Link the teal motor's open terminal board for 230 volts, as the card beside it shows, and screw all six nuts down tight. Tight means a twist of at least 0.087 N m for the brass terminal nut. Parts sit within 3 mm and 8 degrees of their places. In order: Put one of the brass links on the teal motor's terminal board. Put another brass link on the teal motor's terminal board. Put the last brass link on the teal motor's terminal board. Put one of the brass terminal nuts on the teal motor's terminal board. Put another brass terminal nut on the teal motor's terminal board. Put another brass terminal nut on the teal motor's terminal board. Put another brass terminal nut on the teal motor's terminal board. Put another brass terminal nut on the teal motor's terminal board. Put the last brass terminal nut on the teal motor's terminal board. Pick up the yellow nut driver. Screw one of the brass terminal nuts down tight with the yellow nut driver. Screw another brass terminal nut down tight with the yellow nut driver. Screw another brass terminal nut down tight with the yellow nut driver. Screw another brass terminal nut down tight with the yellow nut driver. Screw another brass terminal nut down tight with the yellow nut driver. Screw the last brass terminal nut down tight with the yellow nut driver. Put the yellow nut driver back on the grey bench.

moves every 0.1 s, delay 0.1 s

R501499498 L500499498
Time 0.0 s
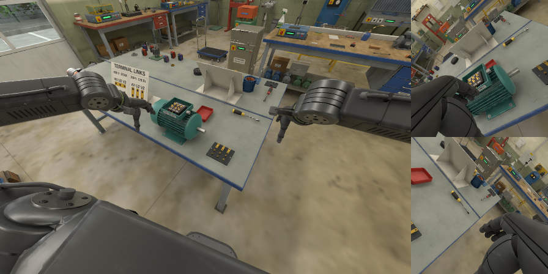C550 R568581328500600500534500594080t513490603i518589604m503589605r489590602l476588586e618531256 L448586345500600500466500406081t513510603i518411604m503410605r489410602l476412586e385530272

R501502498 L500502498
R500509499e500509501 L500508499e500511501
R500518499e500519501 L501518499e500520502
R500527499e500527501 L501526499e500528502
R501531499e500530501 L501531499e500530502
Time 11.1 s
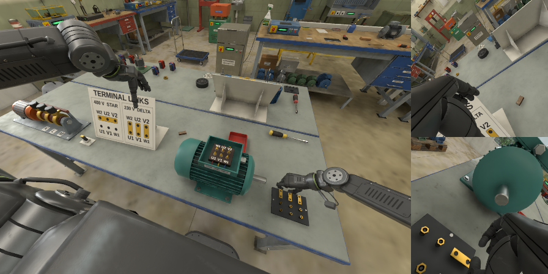C550 R593652301499600500407499537008t515524591i515554591m505536563r492534555l482532550e628566235 L450565351500600500487500401081t513510603i518411604m503410605r489410602l476412586e389522278

R500501499500497500500
R500499499
R500499499
hold
hold
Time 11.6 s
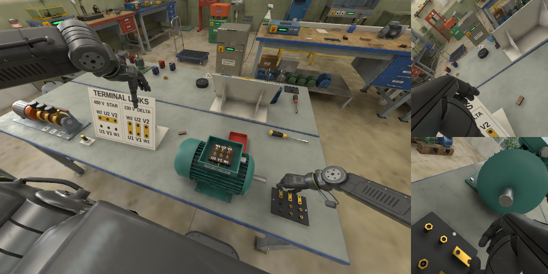C550 R593653301499600500406500533008t515524591i515554591m505536563r492534555l482532550e627567236 L450565351500600500487500401081t513510603i518411604m503410605r489410602l476412586e389522278

hold
R500499499
hold
R500499498
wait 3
R499503499
R498508499
R498515499
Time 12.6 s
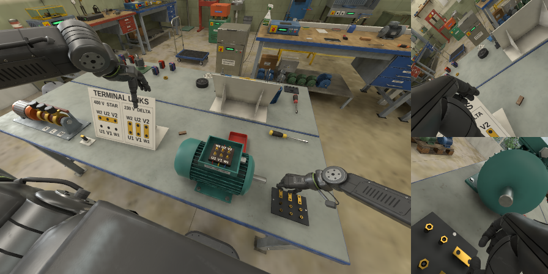C550 R593653300500600500406500533008t515524591i515554591m505536563r492534555l482532550e627567236 L450565351500600500487500401081t513510603i518411604m503410605r489410602l476412586e389522278

R498520499
R498520499500500499500
R498516499
R499510499
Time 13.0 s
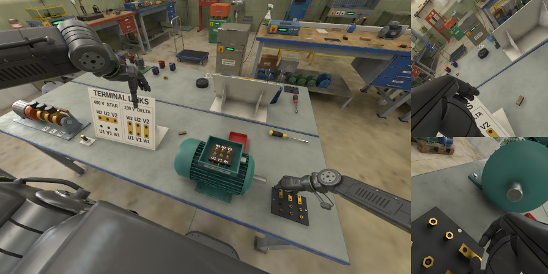C550 R592659300500600500406500533008t515524591i515554591m505536563r492534555l482532550e626570237 L450565351500600500487500401081t513510603i518411604m503410605r489410602l476412586e389522278

R500507499
hold
hold
hold
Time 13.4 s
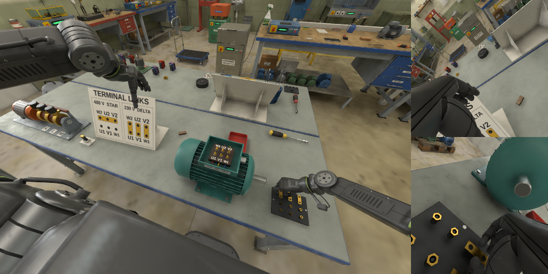C550 R592662300500600500406500533008t515524591i515554591m505536563r492534555l482532550e625572238 L450565351500600500487500401081t513510603i518411604m503410605r489410602l476412586e389522278

Rt500503500i500497500
Rt500505500i500495500
hold
Ri501495500
Rt500498499i500499499
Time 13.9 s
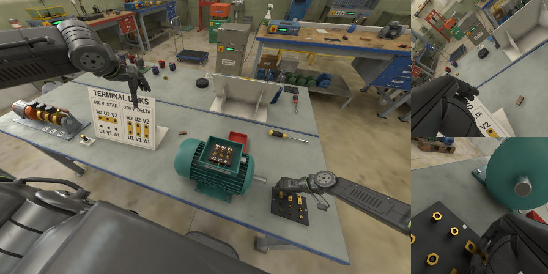C550 R592662300500600500406500533003t515528591i515551592m505536563r492534555l482532550e625572238 L450565351500600500487500401081t513510603i518411604m503410605r489410602l476412586e389522278

Rt500501498i500497498m500500499r500500499l500501499
Rt500502498i500497498m500500497r500500497l501501498
Rt501504498i501496498
Rt501505498i501495498m500500497l501500498
